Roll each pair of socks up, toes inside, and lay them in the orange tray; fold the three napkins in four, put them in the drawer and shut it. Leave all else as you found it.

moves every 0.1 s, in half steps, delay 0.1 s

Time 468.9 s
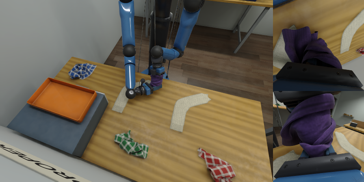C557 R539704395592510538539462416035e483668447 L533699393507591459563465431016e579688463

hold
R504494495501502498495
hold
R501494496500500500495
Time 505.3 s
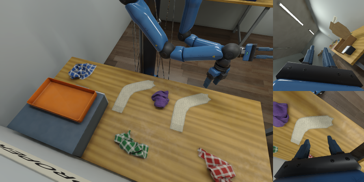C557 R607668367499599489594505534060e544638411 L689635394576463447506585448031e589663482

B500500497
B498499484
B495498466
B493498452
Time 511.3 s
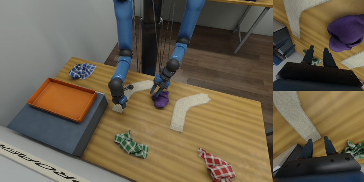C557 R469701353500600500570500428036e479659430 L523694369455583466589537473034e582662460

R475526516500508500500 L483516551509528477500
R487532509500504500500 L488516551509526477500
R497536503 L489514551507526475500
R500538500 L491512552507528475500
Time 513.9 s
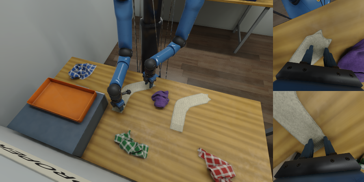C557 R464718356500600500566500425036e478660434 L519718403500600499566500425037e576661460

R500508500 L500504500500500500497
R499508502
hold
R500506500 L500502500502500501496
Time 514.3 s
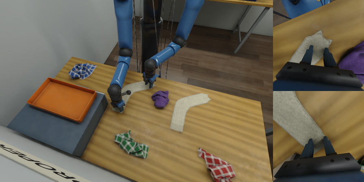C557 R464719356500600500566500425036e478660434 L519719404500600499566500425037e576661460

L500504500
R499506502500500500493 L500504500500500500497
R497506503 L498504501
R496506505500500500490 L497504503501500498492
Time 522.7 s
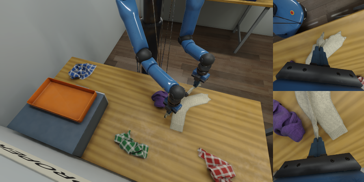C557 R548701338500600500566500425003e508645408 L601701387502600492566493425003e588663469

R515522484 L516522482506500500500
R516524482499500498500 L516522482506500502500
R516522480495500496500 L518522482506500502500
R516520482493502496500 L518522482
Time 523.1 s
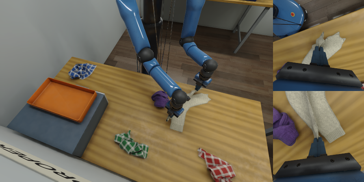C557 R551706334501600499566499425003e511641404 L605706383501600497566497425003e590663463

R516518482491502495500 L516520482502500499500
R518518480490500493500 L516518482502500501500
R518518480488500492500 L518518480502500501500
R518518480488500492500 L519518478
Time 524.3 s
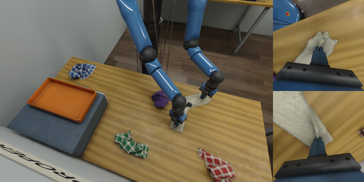C557 R561717323513597478564475427003e514638401 L615717372500600499566499425003e594660450

hold
hold
R500504500 L500506500
R500508500500500500510 L500512500502500501510
R503506497 L503510497
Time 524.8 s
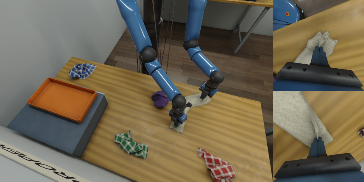C557 R561718323513597478564475427003e514638401 L615718372501600500566499425003e594660450

R506502495500500500518 L506504493500500500518
R506500493 L507500491
R507502491500500500526 L507500491500500500520
R507502491 L506502493
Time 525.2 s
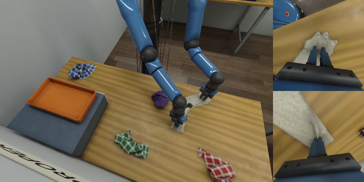C557 R562718322513597478564475427009e515635399 L616719371500600500566500425021e595659448

R503504497500500500514 L506502493500500500508
R503504497 L506500493
R503506497 L506500493
hold
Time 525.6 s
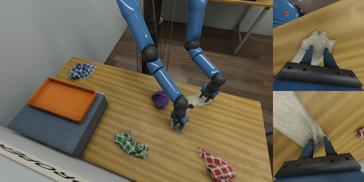C557 R563717320513597478564475428037e517632397 L617719370500600500566500425037e595659447

hold
hold
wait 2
R500502500 L501498498
R501496498 L501492498
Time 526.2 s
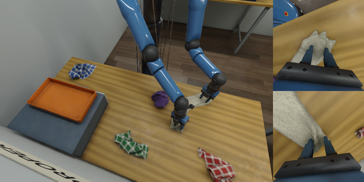C557 R563717320513597478564475428037e517631396 L617719369500600500566500425037e595659446

R501486498 L500482500
R500474500 L500474500
R495466503500498500500 L499470502500498500500
R488462505500496500500 L501470502500494500500
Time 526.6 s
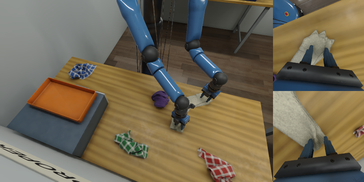C557 R564714320513597478564475428037e516634398 L618715369500600500566500425037e595659446

R475466507499492502500 L501476502500488500500
R463472512501486504500 L503482505500480500500
R451478517500482506500 L504490507500474500500
R443482519500480506500 L504496507500470500500
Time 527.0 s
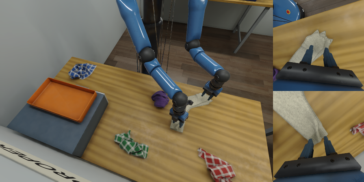C557 R558707321513597479569476432037e512640403 L618710370500600500573500431037e596659446

R438482520500478506500 L504498507500468500500
R438482520502478507500 L504496507500468500500
R438482520502478507500 L504496507500468500500
R438482520500478506500 L504498507500468500500
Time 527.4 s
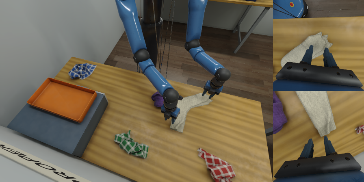C557 R545703326512598481580480444037e504647409 L619709371500600500587500450037e596659447

R440484520500478506500 L504498507500470500500
R438484520502478507503 L506496508500470500500
R438482520502478507500 L506496508500468500500
R440482520500478506500 L504496507500468500500
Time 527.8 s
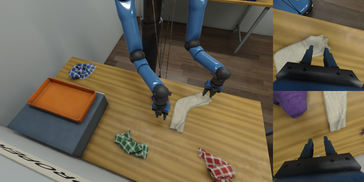C557 R532699330510598484589484458037e498651414 L620708373500600500596500472037e596660449

R438484520500478506500 L504496507500468500500
R438482520500478508500 L504496507500468500500
R438482520500478508500 L504498507500468500500
R440484520502478507500 L504498507500470500500
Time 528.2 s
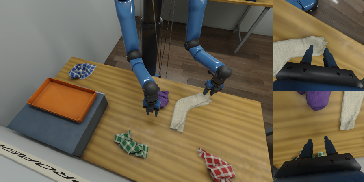C557 R518695334508599485596488474040e492654418 L621708374500600500600500497037e596660450

R445484518503480505500 L504498507500472500500
R452486515501484504500 L505496506500476500500
R466490511501488504500 L503498505500484500500
R480494505 L501498502500490500500
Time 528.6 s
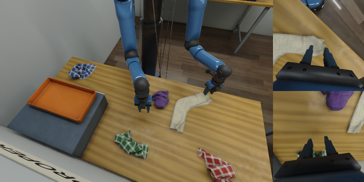C557 R506692338506599487599492489040e488656421 L622707376500600500598500518037e596660451

R493498504499498502500
L502500501
R500500500
hold
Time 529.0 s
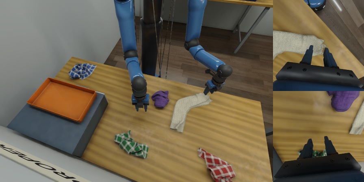C557 R503691339505599487599494492040e487656422 L622707376500600500597500523037e596660451

hold
L500502500
L501506498499500502497
L502514499
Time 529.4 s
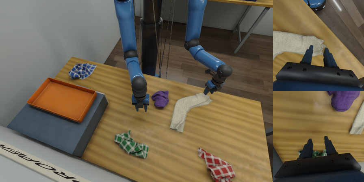C557 R503691339505599487599494492040e487656422 L622708376500600500597500522037e596660451

L505520497499500502500
L505526497499500502495
L504528495499500504495
L503528497
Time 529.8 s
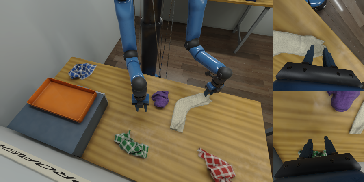C557 R503691339505599487599494492040e487656422 L623713376498600500597502522029e596660450

L505522497499498502500
L502514499
L502508499
L500504500
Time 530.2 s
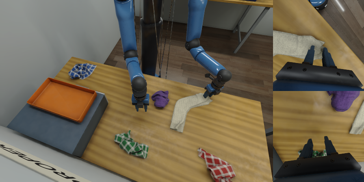C557 R503691339505599487599494492040e487656422 L624717375497600499597503523029e597660450

hold
hold
hold
L500502500
L500508500
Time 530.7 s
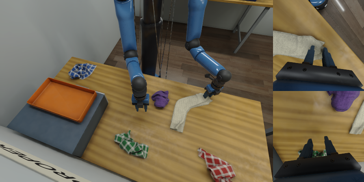C557 R503691339505599487599494492040e487656422 L624717375497600499597503523029e597660450

L500512500
L500512500
L500510500500500500497
hold
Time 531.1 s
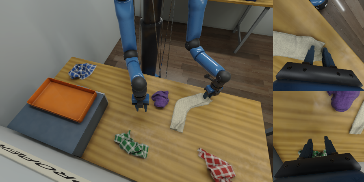C557 R503691339505599487599494492040e487656422 L624719375497600499597503523029e597660450

L500506500
hold
hold
L501506502
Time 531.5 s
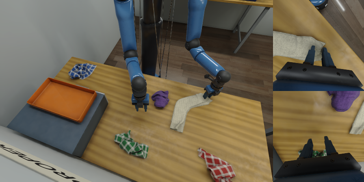C557 R503691339505599487599494492040e487656422 L624719375497600499597504523026e597660450

L499506502500500500497
L498506501
L496504501500500500494
L494506500
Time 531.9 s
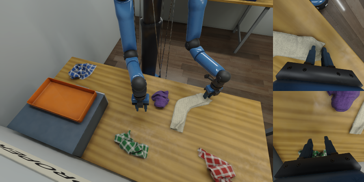C557 R503691339505599487599494492040e487656422 L623719375496600499597504523018e597660450

L496506501502500501495
L494506500
L494506500501500498496
L494506500
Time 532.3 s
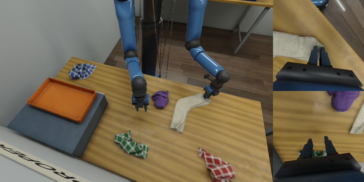C557 R503691339505599487599494492040e487656422 L622719374496600499597504523009e597660450

L496506501502500501495
hold
L499504502
hold
L499506502
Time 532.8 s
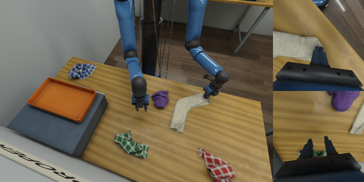C557 R503691339505599487599494492040e487656422 L622719374496600499597504523004e596660450

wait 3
L500502500501500498500
L498502501501502496500
L496500501502502494500
L496496501502500492500
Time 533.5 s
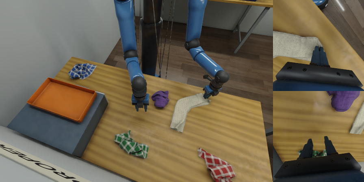C557 R503691339505599487599494492040e487656422 L622719374498600499597502523004e596660450

L495492503503500488500
L496488501504500487500
L496488501504500487500
L494488498502500486500
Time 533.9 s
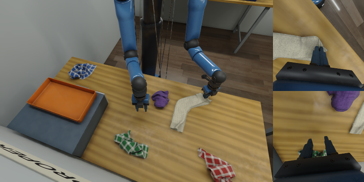C557 R503691339505599487599494492040e487656422 L621717374506600502597494523004e595660450

L496490501501502488500
L496490501503502490500
L498492499502500492500
hold
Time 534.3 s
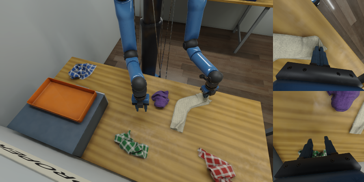C557 R503691339505599487599494492040e487656422 L620715374515599503596485522004e593660450

L500498500501500498500
hold
hold
hold
